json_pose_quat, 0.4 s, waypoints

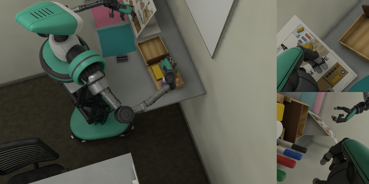R 492 -348 207, 88 22 -43, -23 97 2, 17, tips 15 24 124, 15 69 126, 6 44 74, -10 40 66, -21 39 59. L 491 102 182, 7 -4 -100, -82 57 -8, 40, tips 15 -19 124, 24 -74 126, 6 -74 126, -9 -40 66, -21 -39 59. Base. Camera -180 -951 1761, 22 34 -92, 78 -62 -4
{"right": {"position": [0.492, -0.348, 0.207], "rotation": [0.531, -0.095, 0.839, 0.071], "gripper": 0.017, "thumb": [0.015, 0.024, 0.124], "index": [0.015, 0.069, 0.126], "middle": [0.006, 0.044, 0.074], "ring": [-0.010, 0.040, 0.066], "little": [-0.021, 0.039, 0.059]}, "left": {"position": [0.491, 0.102, 0.182], "rotation": [0.023, -0.464, 0.885, -0.035], "gripper": 0.040, "thumb": [0.015, -0.019, 0.124], "index": [0.024, -0.074, 0.126], "middle": [0.006, -0.074, 0.126], "ring": [-0.009, -0.040, 0.066], "little": [-0.021, -0.039, 0.059]}, "base": [0.000, 0.000, 0.000]}

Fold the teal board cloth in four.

{"right": {"position": [0.492, -0.347, 0.207], "index": [0.015, 0.070, 0.126], "middle": [0.006, 0.043, 0.074]}, "left": {"gripper": 0.065, "thumb": [0.015, -0.002, 0.125], "index": [0.023, -0.093, 0.127], "middle": [0.005, -0.088, 0.127], "ring": [-0.010, -0.041, 0.089], "little": [-0.020, -0.036, 0.070]}}
